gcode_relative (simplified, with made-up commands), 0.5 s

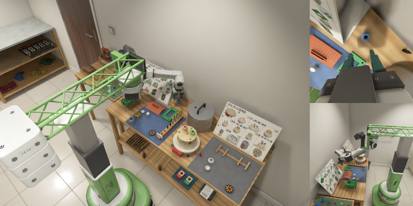R 825 -16 917, 9 14 -99, 76 -65 -2, 51. Base. Camera -358 -868 2305, 51 49 -71, 66 -75 -4

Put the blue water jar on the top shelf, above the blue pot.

G91 G1 X41.7 Y18.0 Z-49.1 A3.1 B-3.6 C9.0 S50.6
